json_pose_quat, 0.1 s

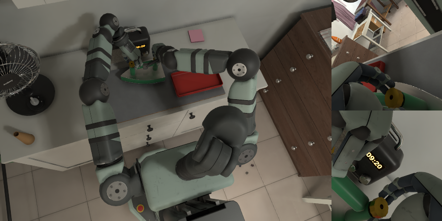R 546 -62 145, 1 -2 -100, 100 -7 1, 31, tips 13 17 105, 20 61 106, 6 61 105, -8 33 55. L 549 48 147, 0 0 -100, 74 68 0, 31, tips 12 -17 104, 20 -61 106, 5 -61 105, -8 -34 55. Base. Camera 42 139 1016, 28 -18 -94, -30 -95 10
{"right": {"position": [0.546, -0.062, 0.145], "rotation": [0.008, 0.731, 0.682, -0.003], "gripper": 0.031, "thumb": [0.013, 0.017, 0.105], "index": [0.020, 0.061, 0.106], "middle": [0.006, 0.061, 0.105], "ring": [-0.008, 0.033, 0.055]}, "left": {"position": [0.549, 0.048, 0.147], "rotation": [0.002, -0.402, -0.916, 0.002], "gripper": 0.031, "thumb": [0.012, -0.017, 0.104], "index": [0.020, -0.061, 0.106], "middle": [0.005, -0.061, 0.105], "ring": [-0.008, -0.034, 0.055]}, "base": [0.000, 0.000, 0.000]}

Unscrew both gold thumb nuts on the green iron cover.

{"right": {"rotation": [0.008, 0.730, 0.684, -0.003], "gripper": 0.027, "thumb": [0.013, 0.021, 0.105], "index": [0.020, 0.057, 0.105], "middle": [0.006, 0.058, 0.105], "ring": [-0.009, 0.033, 0.055]}, "left": {"gripper": 0.027, "thumb": [0.012, -0.020, 0.104], "index": [0.019, -0.056, 0.105], "middle": [0.005, -0.058, 0.105]}}
